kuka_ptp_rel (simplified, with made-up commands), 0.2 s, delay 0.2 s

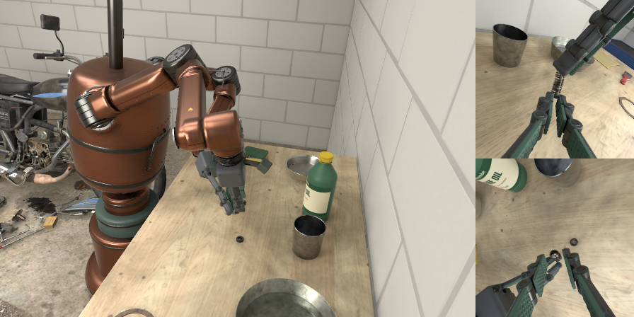R joints 127 25 121 82 69 99 98, 637 -457 142, 8 36 -93, 19 -92 -34, 31. L joints 108 7 -93 84 25 -40 102, 606 -424 84, 55 -71 -44, -73 -67 17, 8. Torso joints 287. Camera 782 -1191 713, -18 84 -51, 97 23 3

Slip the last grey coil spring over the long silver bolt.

R: PTP_REL {A1 1.32, A2 3.27, A3 -1.80, A4 -4.18, A5 -2.11, A6 2.70, A7 0.97}
L: PTP_REL {A1 0.31, A2 0.48, A3 -0.15, A4 0.45, A5 0.73, A6 0.09, A7 -0.33}
L: GRIP(0.0)
